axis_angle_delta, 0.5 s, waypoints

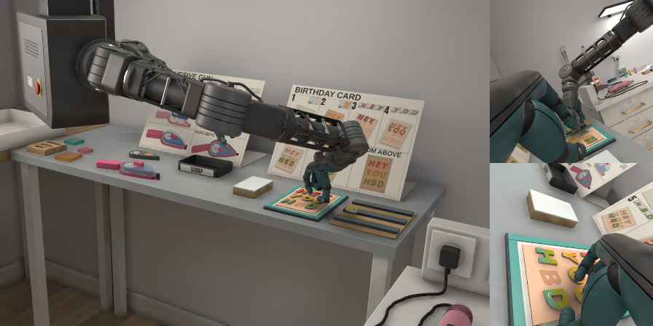R 505 -447 896, 0 6 -100, 16 98 6, 23, tips 17 20 107, 17 73 108, 6 44 74, -10 40 66. L 411 -147 1002, -9 -67 -74, -25 73 -64, 12, tips 15 -28 125, 15 -66 126, 6 -44 74, -10 -40 66. Base. Camera -424 -1567 1435, 51 81 -30, 85 -53 3

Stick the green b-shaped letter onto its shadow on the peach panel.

right position: 2.0 -2.2 0.3; rotation: -0.05 0.02 -1.00 41.2; gripper: 2.3; thumb: 0.0 0.0 0.0; index: 0.0 -0.1 0.0; middle: 0.0 0.0 0.0; ring: 0.0 0.0 -0.1
left position: 0.0 0.0 0.0; gripper: 1.2; thumb: 0.0 0.0 0.0; index: 0.0 0.0 0.0; middle: 0.0 0.0 0.0; ring: 0.0 0.0 0.0
base: 0.0 0.0 0.0
